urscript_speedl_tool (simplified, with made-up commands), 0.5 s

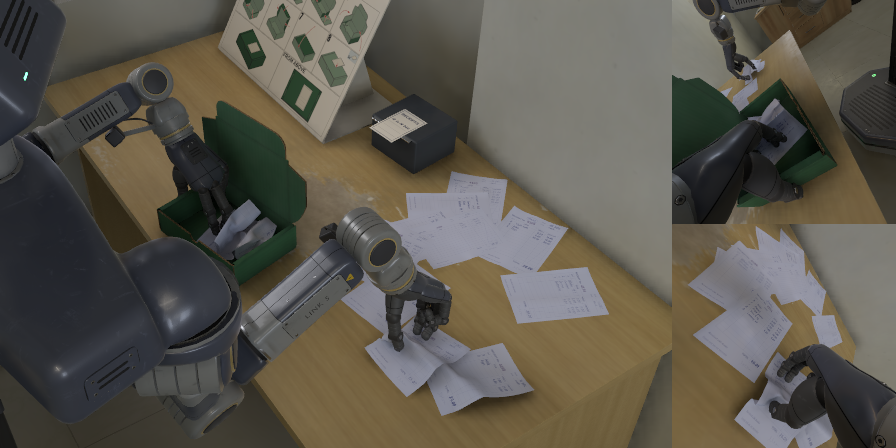R 114 1038 901, 0 96 -28, 71 20 67, 36, tips 15 21 125, 24 72 125, 6 72 126, -10 41 66, -22 40 59. L -234 1041 1183, 0 100 0, -74 0 67, 70, tips 16 -10 127, 23 -96 127, 6 -95 126, -10 -40 62, -21 -40 56. Base. Camera 1060, 0 67 74, 100 0 0

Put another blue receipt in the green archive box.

right: speedl(in_tool([0.000, 0.000, 0.000, 0.00, 0.00, 0.00]), a=5)
right: rq_move(155)
right: set_thumb([0.000, 0.000, 0.000])
right: set_index([0.000, 0.000, 0.000])
right: set_middle([0.000, 0.000, 0.000])
right: set_ring([0.000, 0.000, 0.000])
right: set_little([0.000, 0.000, 0.000])
left: speedl(in_tool([0.000, 0.008, 0.000, 0.00, 0.00, 0.00]), a=5)
left: rq_move(130)
left: set_thumb([0.000, -0.010, -0.004])
left: set_index([0.000, 0.011, -0.002])
left: set_middle([0.000, 0.009, -0.001])
left: set_ring([0.000, -0.001, -0.006])
left: set_little([-0.002, -0.002, -0.007])
set_base([0.000, 0.000, 0.000])
